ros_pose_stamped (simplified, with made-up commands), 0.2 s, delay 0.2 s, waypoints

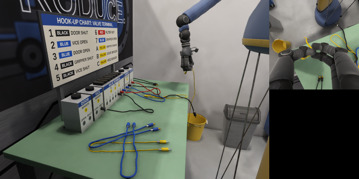R 228 -600 1005, -17 16 -97, 71 71 0, 0, tips 0 -6 156, 15 1 158, -15 1 158. Base. Camera 673 595 1287, -3 -94 -33, -100 3 0
pose: {position: {x: 0.2278, y: -0.6005, z: 1.0047}, orientation: {x: -0.379, y: -0.918, z: -0.044, w: 0.109}}
gripper: {position: 0.0000}
thumb: {thumb_x: 0.0000, thumb_y: -0.0055, thumb_z: 0.1559}
index: {index_x: 0.0152, index_y: 0.0013, index_z: 0.1581}
middle: {middle_x: -0.0152, middle_y: 0.0007, middle_z: 0.1579}
base: {forward: 0.0000, left: 0.0000, turn_left: 0.000}

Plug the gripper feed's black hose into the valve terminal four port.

pose: {position: {x: 0.2476, y: -0.6539, z: 1.1003}, orientation: {x: -0.379, y: -0.918, z: -0.043, w: 0.106}}
thumb: {thumb_x: 0.0000, thumb_y: 0.0092, thumb_z: 0.1445}
index: {index_x: 0.0152, index_y: -0.0119, index_z: 0.1489}
middle: {middle_x: -0.0152, middle_y: -0.0139, middle_z: 0.1487}
base: {forward: 0.0000, left: 0.0000, turn_left: -0.001}
